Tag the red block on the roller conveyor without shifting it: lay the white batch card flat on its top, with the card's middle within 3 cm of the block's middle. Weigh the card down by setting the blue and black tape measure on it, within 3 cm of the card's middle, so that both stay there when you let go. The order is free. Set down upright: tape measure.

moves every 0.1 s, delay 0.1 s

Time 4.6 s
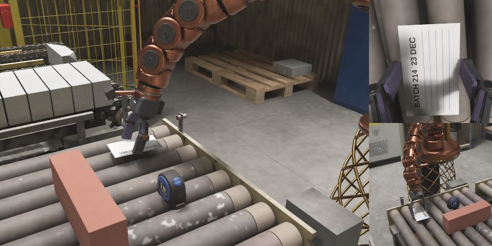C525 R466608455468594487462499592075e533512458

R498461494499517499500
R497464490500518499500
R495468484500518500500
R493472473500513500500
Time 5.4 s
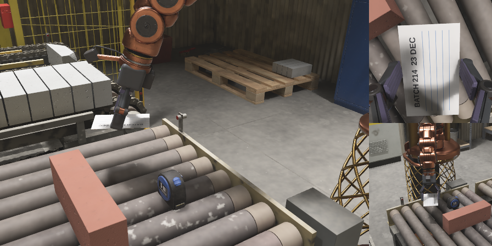C525 R460586433466594498492499600075e534497437

R487500447
R486501448
R488504447
R487504448
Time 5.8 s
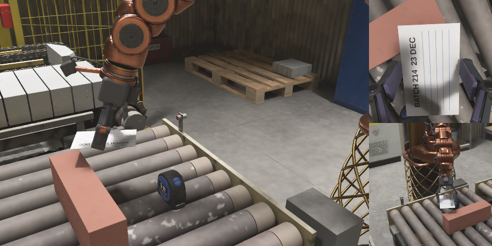C525 R455586411467594498492500600075e530504420

R488506449
R489511457
R491514467
R495516479
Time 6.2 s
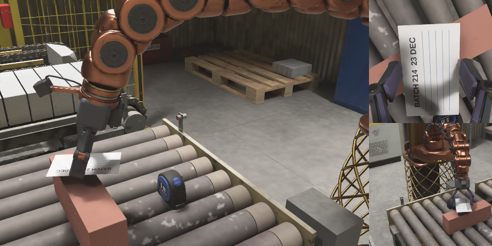C525 R450591393467594498492500600075e528515407

R497513489
R499511497
R500507500
R500503500
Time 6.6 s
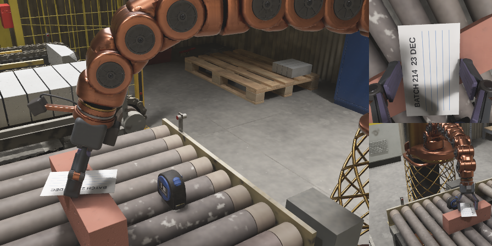C525 R449595390466594497492500600075e527519405

hold
hold
R500500500
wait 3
R500500500500500500521
hold
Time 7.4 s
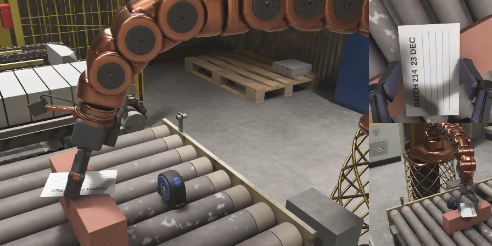C525 R449595390466594497492500600075e527519405

hold
hold
hold
hold
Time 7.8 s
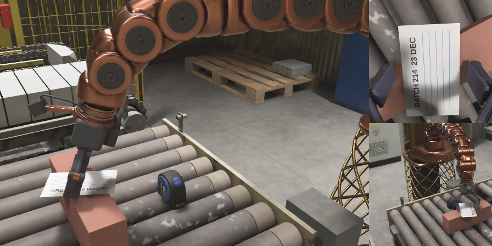C525 R449595390466594497492500600096e527519405

hold
hold
R503494502500497500500
R508487505500494500500
R518481510500490500500
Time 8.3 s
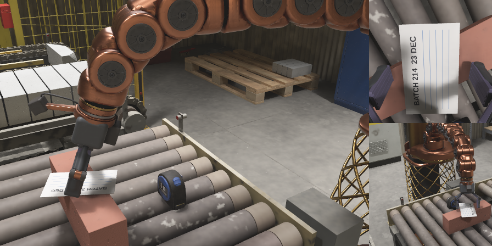C525 R451592391466594496488500599096e528515406

R526480512500487499500e517460518
R535484516500487499500e522462521
R540491517500488499500e526467526
R543498519500488499500
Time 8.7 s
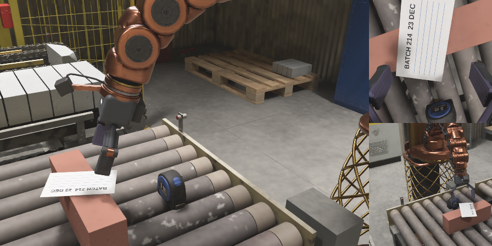C525 R464586397466594490471500596096e537499416

R543502518500488499500
R543507520500488498500
R545513520500487498500
R543519519500488498500
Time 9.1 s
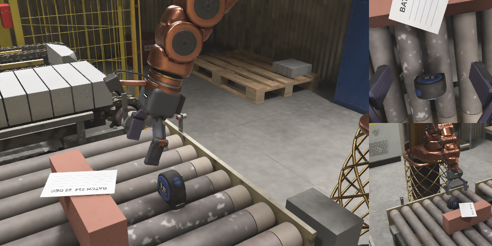C525 R483589405468594484455500589096e545491430

R537523517500493499500
R529525514500497498500
R520521509
R510514505
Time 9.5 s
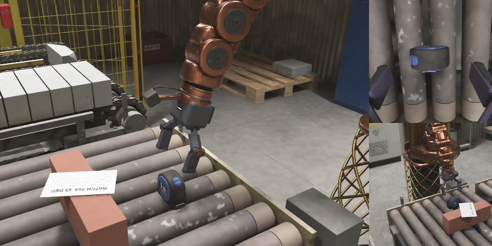C525 R496599411470594482449500586096e548492437

R505508502
hold
R500500500500500500500
hold
hold
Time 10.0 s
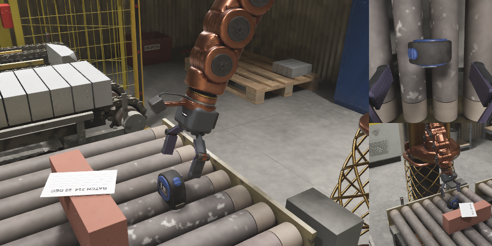C525 R496601411471594482449500586096e548493437

R498504499501500500500
R496509497502499500500
R493516495503499500500
R492521494504499500500
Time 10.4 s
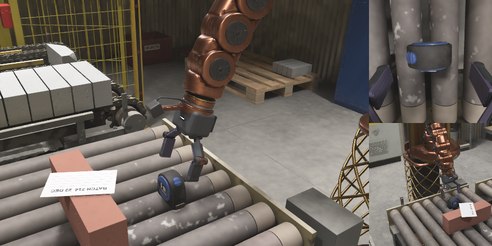C525 R494604410471594484448498585096e546496434

R493523495
R494520496501500501500
R495516498
R496512499
